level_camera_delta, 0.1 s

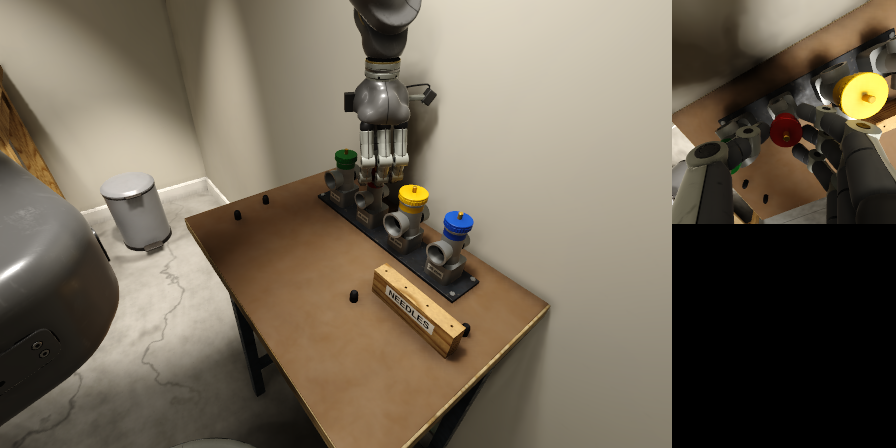R 90 322 604, 4 100 -1, 12 -2 -99, 38, tips 0 -30 176, 30 23 177, 0 32 179, -30 23 177. Camera 458, 2 61 79, 100 -3 0

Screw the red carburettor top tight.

R501500497500444500507t500495500i500505500m500504500r500505500
